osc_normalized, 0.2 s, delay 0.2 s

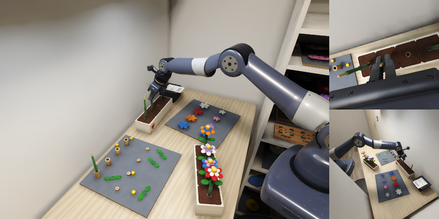R 819 75 163, 42 16 -89, 36 -93 0, 7. Base. Camera 86 654 733, 60 -56 -57, -68 -73 -1

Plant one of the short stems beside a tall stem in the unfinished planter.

[0.001, 0.001, -0.100, 0.000, 0.000, 0.000, 1.00, 0.000, 0.000, 0.000]
